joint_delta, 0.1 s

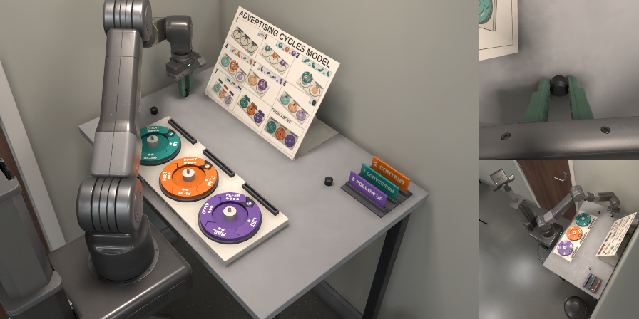R joints -48 63 52 0 65 126, 555 453 21, 0 0 -100, -98 -20 0, 21. Torso joints 468. Base. Camera -210 -767 1040, 46 57 -68, 77 -63 0

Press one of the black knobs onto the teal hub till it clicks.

R499471508500520501479 B500500500
